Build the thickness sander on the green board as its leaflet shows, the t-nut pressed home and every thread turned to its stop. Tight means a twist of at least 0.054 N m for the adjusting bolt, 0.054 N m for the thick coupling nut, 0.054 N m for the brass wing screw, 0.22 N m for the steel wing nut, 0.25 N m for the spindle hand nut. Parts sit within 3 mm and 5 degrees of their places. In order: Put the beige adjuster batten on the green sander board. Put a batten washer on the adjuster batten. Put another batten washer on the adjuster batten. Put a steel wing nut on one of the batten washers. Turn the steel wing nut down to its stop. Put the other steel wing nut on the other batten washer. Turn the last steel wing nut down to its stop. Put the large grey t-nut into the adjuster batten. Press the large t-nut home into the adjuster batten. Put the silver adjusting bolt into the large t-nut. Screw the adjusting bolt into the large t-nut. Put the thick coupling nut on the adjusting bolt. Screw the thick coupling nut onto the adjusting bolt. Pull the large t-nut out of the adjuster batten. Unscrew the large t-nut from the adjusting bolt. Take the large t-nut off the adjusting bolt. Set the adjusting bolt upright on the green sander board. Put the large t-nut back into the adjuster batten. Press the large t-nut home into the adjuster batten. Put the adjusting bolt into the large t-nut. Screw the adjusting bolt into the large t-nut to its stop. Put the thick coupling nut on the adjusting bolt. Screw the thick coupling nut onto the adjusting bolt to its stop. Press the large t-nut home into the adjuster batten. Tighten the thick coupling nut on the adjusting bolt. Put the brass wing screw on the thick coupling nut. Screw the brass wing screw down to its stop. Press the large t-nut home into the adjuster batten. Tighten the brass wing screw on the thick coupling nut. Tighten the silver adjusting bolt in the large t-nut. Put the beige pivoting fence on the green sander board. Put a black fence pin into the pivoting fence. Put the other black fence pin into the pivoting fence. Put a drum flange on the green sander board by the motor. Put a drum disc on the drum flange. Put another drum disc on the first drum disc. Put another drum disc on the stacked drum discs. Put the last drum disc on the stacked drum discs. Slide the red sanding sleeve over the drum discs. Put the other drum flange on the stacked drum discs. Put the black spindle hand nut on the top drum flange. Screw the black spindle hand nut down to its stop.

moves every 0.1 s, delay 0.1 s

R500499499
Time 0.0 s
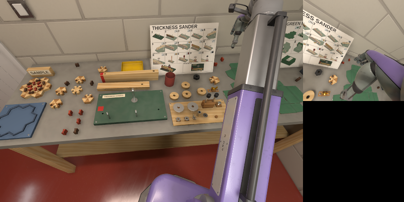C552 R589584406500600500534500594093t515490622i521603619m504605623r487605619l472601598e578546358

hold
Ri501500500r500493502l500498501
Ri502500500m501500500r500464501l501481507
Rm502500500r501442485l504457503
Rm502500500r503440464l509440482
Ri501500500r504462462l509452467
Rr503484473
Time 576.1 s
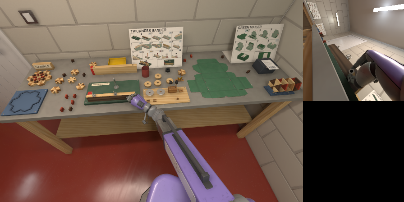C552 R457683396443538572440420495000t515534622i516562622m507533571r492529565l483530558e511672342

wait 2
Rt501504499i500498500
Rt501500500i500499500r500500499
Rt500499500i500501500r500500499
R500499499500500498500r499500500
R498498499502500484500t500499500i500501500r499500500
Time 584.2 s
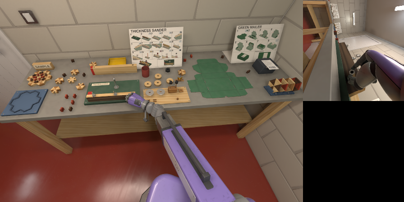C552 R456683395458554573416446492003t514531622i516564622m507533576r492529569l483530561e509659341

R498496499504501460500t500496500
R498497500504500462500t500497500i500501500m500501503r499501503l500501502
R497498499504500462500i500502500m499502507r499501506l500500504
R497498499504501462500i499503500m499502507r499501506l500502507
R499498499502501474500m500501505r500501504
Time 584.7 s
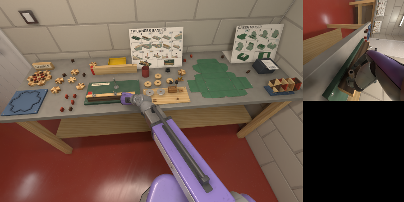C552 R456682396502563577401514491010t515525622i516567623m507534579r491530572l482530563e493639339

R501499500501501488500m500501503r500501503l500502505
Rm500501503
hold
hold
Rl500500501
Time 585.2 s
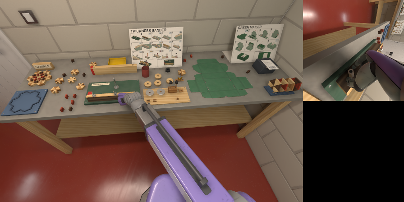C552 R456682396517559579407536493013t515525622i515570623m506536586r491532578l482532570e485635339

hold
hold
R501500499
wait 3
Rt500502500
Rt500504500i500497500
Ri501493500
Rt500504500i501492499
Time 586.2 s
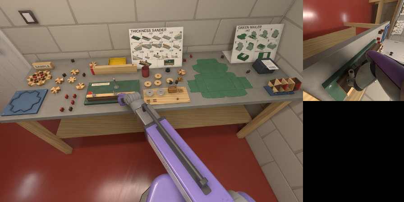C552 R456682396517559579407536492009t515527622i515568623m506536586r491532578l482532570e485636339

Rt500503501i500498500
Rt500503500i500499500
Rt500504500i500501500
Ri500498500
Rt500504499i500497500m500500499l501500500
Rt501506498i501495499m500498496r500499496l501500497
Rt501507498i501494499l502499496
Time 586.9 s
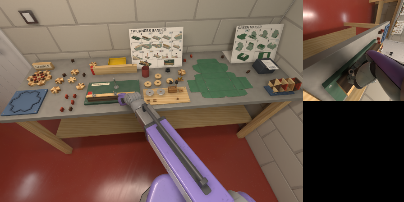C552 R456682396517559579407536492002t515532622i516562622m506536586r491532578l482532570e485636339

Rt501507498m500498496r500499496
Rm500498496r500499496l501499496
R501499499499500506500t501509498i501494499m500499496r500499496
R503499499498500516500t501507498i501496499m500499496r500499496l501500497
R504499500498500523500t501506499i500498500r500499496
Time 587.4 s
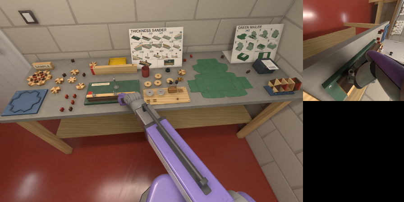C552 R456682395515560578406534492000t515532622i516560622m506533580r492530573l483531564e486636339

R504499500498500523500t501505499i500499500m500500499r500500497l501501500
R503499500499500517500t501504499i499500500m500501501r500500499l500501502
R502499500t501503499m500501503r500501501l500501503
Ri500499500m500501504r500501502l500500504
Ri500498500m500501503r500500502l500500504
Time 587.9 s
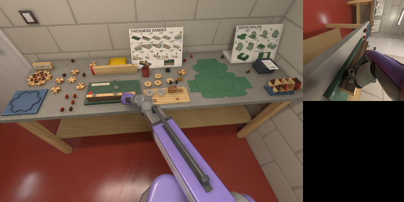C552 R456682396497564577400504492000t514533622i516562622m506534579r492530571l483531563e496641339

Rt502506498i501495499m500500501r499500500l500500502
Rt502507498i501494499m500500497r500499497l501500499
Rt502508498i501493499m500499496r500499496l501500497
Rt502508497i501493498m500499496r500499496l501500496
Rt502507498i501494499m500499496r500499496l501500497
R501499499500500502500t501505499i500497500r500500496
R501500499499500509500t502508498i501494499
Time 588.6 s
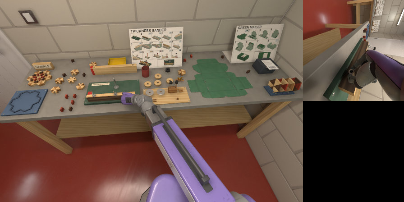C552 R456682396496564577400504492000t515533622i516561622m506533576r492529569l483531561e496641339

R502500500498500517500m500500498r500500497
R503500500498500519500t502507498i501496499m500500499
R503500500499499517500t502505498i500498499m500500501r500500499l501500502
R502500500500499510500t502504499i500499500m500500503r500501501l500500503
Rt502503499i500499500m500501504r499501503l500500504
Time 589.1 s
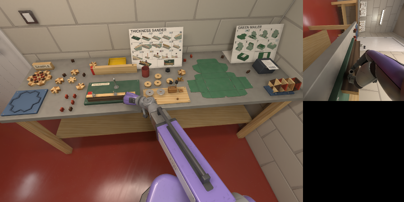C552 R457682396480563575403479492000t515533622i516561622m506533575r492529568l483531560e502646340

R501499499500500501500m500501505r499501503l500501505
hold
Rt501505499i500497500
Rt501507498i500495499m500500499r500499498l501500500
Rt502507498m500500497r500499497l501500499
Rr500499496l501500498
Rt502505498i501496499
R501500500500500505500t501504499i500498500r500500498l501500500
R501500499499500514500m500500501r500501500l501500502
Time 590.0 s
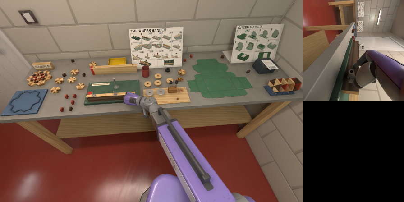C552 R457682396479562575403477492000t515533622i516562622m506534578r492530570l483531562e504648340

R502500499498500519500m500500502r500500501
R503500500498500519500t502505499
R502500500499500514500l500501502
hold
R501499500
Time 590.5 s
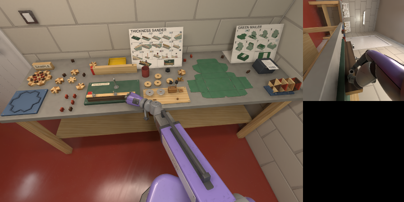C552 R457682396464557574412453493000t515533622i516562622m506534579r492530572l483531564e508656341

hold
Rt502504499m500500501r499500500
Rl501500502
Ri500498500
Rm500501501
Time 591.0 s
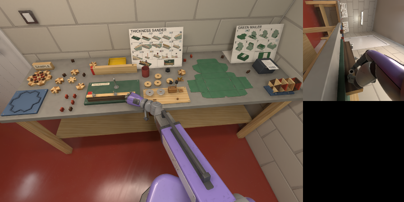C552 R457682396463556574413452493000t515533622i516562622m506534580r491530572l482531565e509656341

hold
R501499499500500502500
R501500499499500509500t501504499r500500499
R502501500498500517500l501500500
R502501500498500520500i500497500
R502500500499500517500m500499499
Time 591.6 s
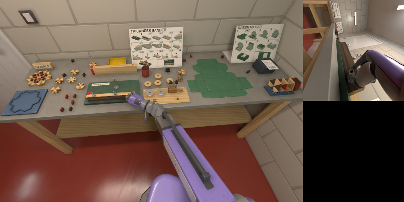C552 R457683396455551573421439494000t515533622i516562622m506535581r491530573l482531565e510660341

R501500500500500510500r500500498
hold
Ri500498500r500500499
Rt501503499i500499500m500500501
Rr500500501l501501501
Rm500501502l501501502
Rt501505499i501497500m500501501
R501499499t501506498i501495499m500500499r500500498l501500500
Rt501507498m500499497r500499496l501500498
Rt500503499i500498499m500500499r500500498l500500499
Rt500499500i499500500m500500501r500500501l500500501
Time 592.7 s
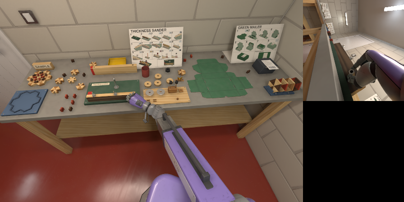C552 R457683396449546573429430494000t515533622i516562622m506534580r492530573l483531565e511666342

Ri500501500
Rt500499500
R499498499501500490500t500499500i500501500
R497498499502500471500t501498500i500501500
R496497499503500458500t500495500i499505501m500501501
R497496499504500457500t500495500i499506501m500501503r500501502l500501502
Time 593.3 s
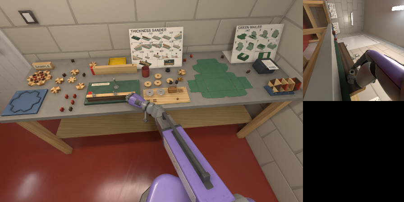C552 R456683395457553573418444493002t515531622i516564622m506534581r492530574l482531566e509660341

R498496499504500459500m500502504r500501503
R497497499504500461500i500502500m500501504l500501502
R497498499504501461500r499500502l500500503
R497498499503501464500l500500503
R499498499502501476500r500500501
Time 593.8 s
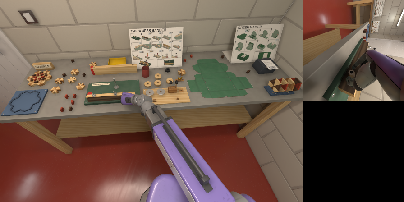C552 R456683396500563577401511491011t515526622i515569623m506536586r492531577l482532568e494640339

Rm500501501
hold
hold
hold
Rt500504500i500498500
Rt500505500i500496500
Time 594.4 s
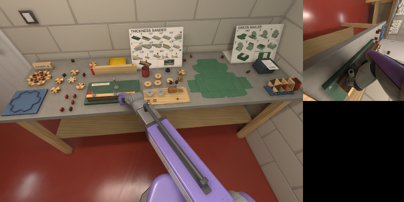C552 R456682396514561578405531492011t515526622i515569623m506537587r492531578l482532570e487636339

Rt500505500i500496500
Rt500505500i501495500
Rt500501500i500499500
R501499500t500505498i500495499m500499498r500500498l501500499
Rt500505498i500495499m500498496r500499496l501499497
Rt500506498i501494499m500498496r500499496l502499496
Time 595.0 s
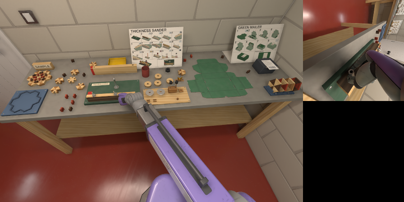C552 R456682396514561578405531492003t515532622i516563622m507537587r492531578l482532570e487636339

Rm500498496r500499496l501499496
Rm500498496r500499496l501500497
Rt501507498m500498496r500499496l501500497
Rm500499496r500499496
Rr500499496l500500498
R501499499500500506500i501495499m500500497
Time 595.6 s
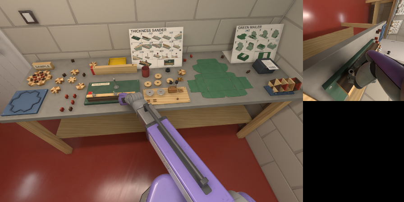C552 R456682396514561578405531492000t515533622i516561622m507533578r492529571l483531563e487636339

R502499499499500516500m500500497r500500497l501500499
R503499499498500522500
R504499500498500522500t501506498i500497499
R503499500499500517500t501505499
R502499500t501507498i500495499m500500501l500500501
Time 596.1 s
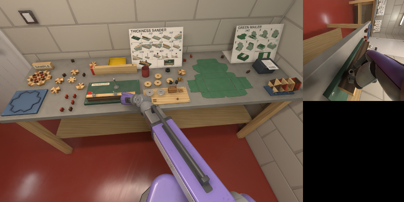C552 R456682396496564577400504492000t515533622i516562622m507533575r492529569l483531561e495640339

Rt502508498i501493499m500500499r499501498
Rt502509498m500500498r500500497l500500499
Rm500500497r500500497
Rt501507498i500496499r500500497
Rt501505498i500498499m500500501r500500499l501501501
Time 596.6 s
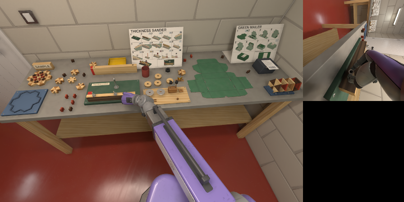C552 R456682396494564577400500492000t515533622i516561622m507533573r492529567l483530560e497642339

Rt501504499i500499500m500500503r499501501l501501503
Rt501503499i500499500m500501505r499501503l501501504
R501500499500500502500i500499500m500501505r499501504l500500505
R502500499499499509500t501504499i500498500m500501504
R503500500498499517500t501506498i500497499
R503499500498500519500t502507498i501495499m500500499r500499498l501500500
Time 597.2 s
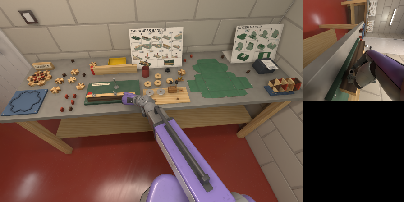C552 R457682395488564576401492492000t515533622i516562622m507534579r491530572l482531564e499643339

R502500500499500517500t502508498i501493499m500499497r500499496l501500498
R501499500500500510500m500499496l501500497
Rt502508497m500499496r500499496l501500497
Ri501495499m500499496r500499496l501500498
Rt501506498i500497499m500500498r500500497
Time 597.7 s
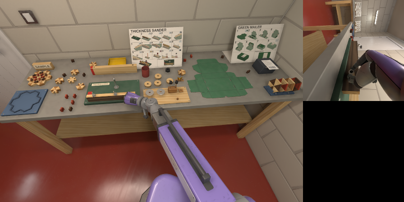C552 R457682396476561575404473492000t516533622i516561622m507533574r492529568l483531560e504649340

Rt501504499i500498500m500500501r500501499l501500502
Ri500499500m500501504r500501501l501501503
Rt501504499m500501505r500501503l501501504
Rt501505499i500498500l501501504
Rt501507498i501496499m500500501l501500502
R501500499499500505500t501508498i501495499m500500498r500500497l501500500
R502500499499500514500i501494499m500499497r500499496l501500498
R503500500499500519500t501509497m500499496r500499496l501500498
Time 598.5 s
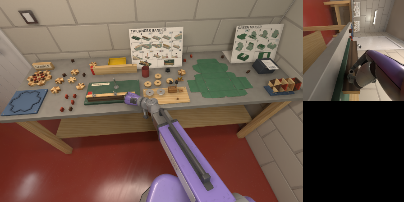C552 R457682396474561575405469492000t515533622i516562622m507534577r492530570l483531562e505649340

R502500500499500519500i501493498m500499496r500499496l501500498
R502500500499500514500t502507498i500494499r500500496
Rt502506498i500496499m500500499
Rt502508498i501494499
Ri501493498r499500498
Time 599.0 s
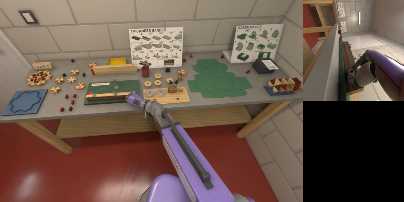C552 R457683396461555574415448493000t515534622i516562622m507532573r492529566l483531559e509658341

Rt501507498i500495499
Rt501505498i500496499m500500501r499500499l500500501
Rt502507498i501494499
Rt502508497i501493498m500501500r500500498
Rm500500499l501500500
R500499499500500502500m500500498r500500497
R501499499499500509500l501500499
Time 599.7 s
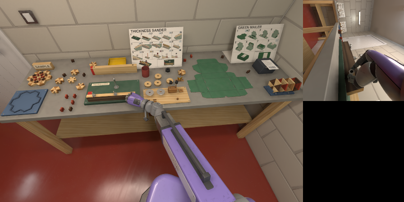C552 R457683396461555574415448493000t516534622i516562622m507533574r492529566l482531559e509658341

R502500499498499517500i501493499
R502501500499499519500m500500499
R502500500499500516500
R501500499499500510500
R501499499500500504500t501507498i500496499l501500501
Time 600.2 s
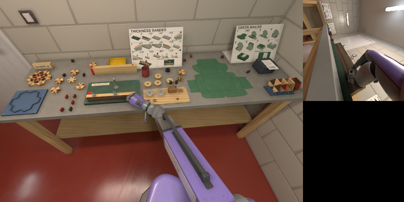C552 R457683396449546573429430494000t516533622i516561622m507533572r492529565l483531558e511666342

Rt501505499i500498500m500500502r500500501l501500503
Rt501504499i500499500m500500504r499500503l501501504
Rt501504499i500499500m500501506r499501504l501501505
Rm500501506r499501504l500501505
Rt501505499i500497500
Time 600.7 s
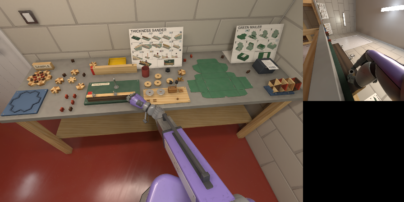C552 R457683396447544573431428494000t515533622i516562622m507533575r492529568l483531561e511668342

Rt501507498i500496499m500500501l501500502
Ri501495499m500500498r500500498l501500500
Rr500499497l501500499
Rt502508497i501494499m500499497r500499496l501500498
Rt502509497i501493499m500499497r500499496l501500497
Rm500499496r500500496
Rt501508498i500495499r500500496l501500498
Rt501506498i500497499m500500499r500500498l501500500
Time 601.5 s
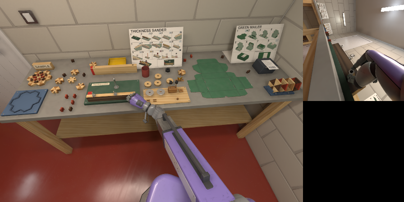C552 R457683396447544573431428494000t516533622i516561622m507533574r492529567l482531560e511668342

Rt501505499i500498500m500500502r500500501l501500502
Rt501504499i500499500m500501504r500500503l501500504
Rt500502500i500499500m500500501r500500501l500500502
Rt500501500m500500498r500500498l500500498
R500499500t500500499i499500500l500500498
Rt500499499i500501500l500500498
R499498499501500489500
R497497498502500469500t500499500i500502500
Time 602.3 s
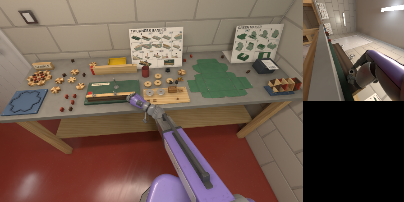C552 R457683396448544573431428494001t515531622i516562622m507533573r492529567l482531559e511668342

R496496498504500456500t500495500i499505500m500500501l501500501
R497496499504501456500t500494500i499506500m500501503r500500504l501500504
R498496499504501460500i499505501m500500507r499501507
R497497499504500462500t500498500m500500507r499501507l500500506
R497498499503500462500m500501504r499502506l500502507
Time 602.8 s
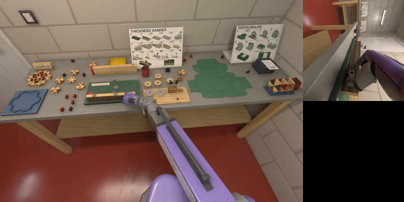C552 R456682395486563576401489491010t515525622i515569623m507533578r492530572l483530562e502646340

R498499500503501465500t500501500m499501503r500501503l500502506
R500498500502501477500m499501503r500501503l500502505
R501499499501501490500m500501503
Rm500501503
Rm500501503
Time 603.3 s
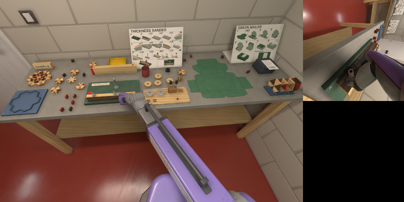C552 R456682396512561578404529493010t515526622i515569623m506534584r491531578l482532569e488636339

Rm500501502l500500501
Rm500501502
Rt500501500i501496499m500501501
Rt500504500i501493499
Ri501495499
Rt500504500i500501500
Rt500504500
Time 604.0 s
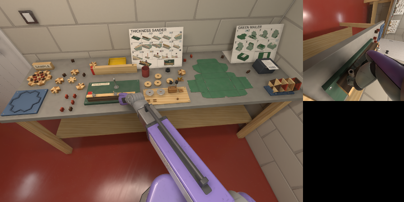C552 R456682396512561578405529493005t515529622i516563622m506536587r491531578l482532570e488636339

hold
Rt500503500i500500501
Rt499499500i500496500
Rt500503499i500501500m500500499r500500499
Rt500505498i500500499m500498496r500499496l501499497
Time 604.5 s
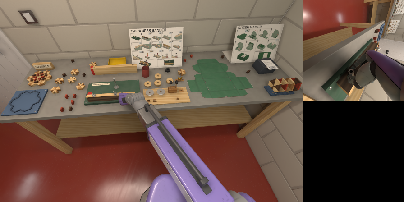C552 R456682396512561578405529493003t515532622i516565623m506536587r491531578l482532570e488636339

Rt500509498i500498499m500498496l501499496
Ri500497500m500498496r500499496
Rm500498496r500499496l501499496
Rm500498496r500499496
R500499500499500506500t501508498i501496499m500499496r500499496l501500497
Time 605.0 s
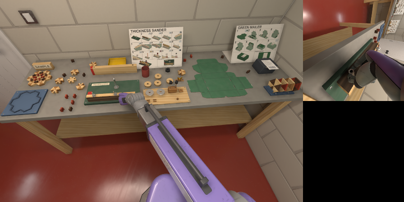C552 R456682396512561578405529493000t515534622i516563622m506534582r491530574l483531565e488636339

R501499500498499516500m500499496r500499496l501500497
R503499500498499523500t501509497m500499496r500499496l501500497
R504500500498500523500i500498500m500499496r500499496l501500497
R503500500499500517500r500499496
R501500500500500509500m500500497r500500496
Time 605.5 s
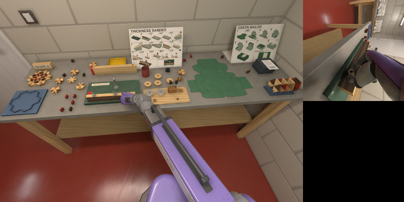C552 R456682396496564577400504492000t515534622i516563622m507532576r492529569l483530560e496640340

Rl500501499
Rm500501498
Rt502508498i500498500r500501498l500500501
Rt502507498i500499500m500501500l501500502
Rm500500502r500501500
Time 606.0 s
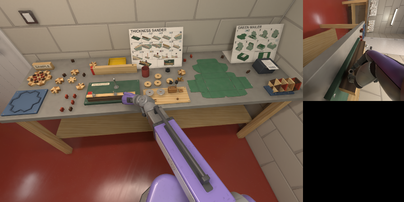C552 R456682396491564577400496492000t514534622i516562622m507532572r492529566l483531558e498642340

Rt502506498i500501500m500500503l501500503
Rr499500501
R500499500500500501500t502508498i500498500
R500500499499500508500t501509497i500496499m500500499r500500498
R501500499498500515500m500500498r500500497l501500500
